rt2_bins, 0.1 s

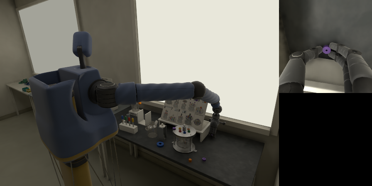R 966 -480 24, 5 9 -100, -98 -21 -6, 19, tips 0 -20 177, 15 21 178, -15 20 178. Base. Camera -448 -1109 954, 63 71 -33, 73 -68 -6

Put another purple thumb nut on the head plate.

0 128 128 128 128 128 128 247 128 130 128 128 129 128 128 126 128 128 128 128
